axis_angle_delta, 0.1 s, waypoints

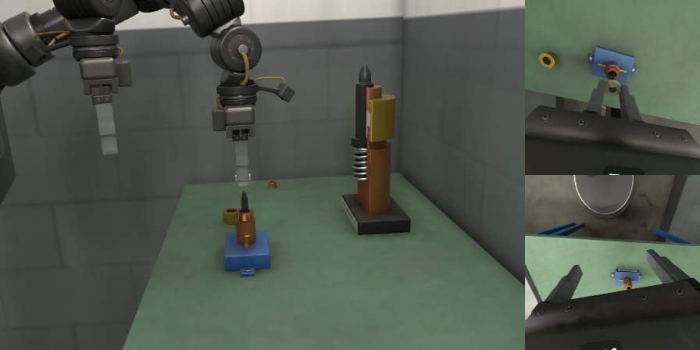R 297 0 1101, 0 0 -100, 0 100 0, 110. L 513 20 1013, 0 0 -100, -25 -97 0, 25. Base. Camera 293 -768 1246, 30 91 -28, 95 -32 -5

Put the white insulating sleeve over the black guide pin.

right position: 0.0 0.0 0.1
left position: 0.0 0.0 -3.3; rotation: -0.08 -0.18 -0.98 0.9; gripper: 0.0
base: 0.0 0.0 0.0
